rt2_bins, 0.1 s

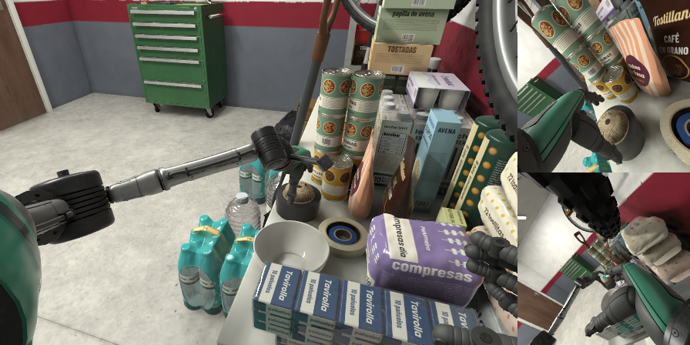R 509 66 299, -34 93 -11, 94 35 0, 96, tips 15 -12 123, 21 106 124, 4 106 125, -13 107 122, -28 104 102. L 670 514 89, 21 14 -97, -79 -56 -25, 96, tips 15 12 123, 24 -105 124, 6 -106 125, -10 -40 66, -22 -39 60. Camera 279 3 507, 41 75 -52, 88 -48 0

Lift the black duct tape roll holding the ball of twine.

0 128 128 128 128 128 128 0 128 128 128 128 128 128 128 128 128 128 128 128 128 128 128 129 129 120 128 128 128 0 128 128 128 128 128 128 128 128 128 128 128 128 128 128 128
